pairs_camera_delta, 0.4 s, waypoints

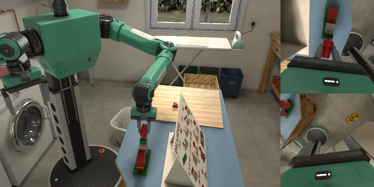R -379 37 798, 2 86 51, -71 37 -60, 110. L 18 171 1080, 2 86 51, -98 -7 16, 31. Base. Camera 840, -2 -86 -50

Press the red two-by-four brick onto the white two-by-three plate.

R: position x=+0 y=+0 z=+0 | L: position x=+1 y=+2 z=+2 rotation rx=-0.2 ry=+0.1 rz=+0.0 grip=-10 | base forward=+0 left=+0 turn_left=+0.0
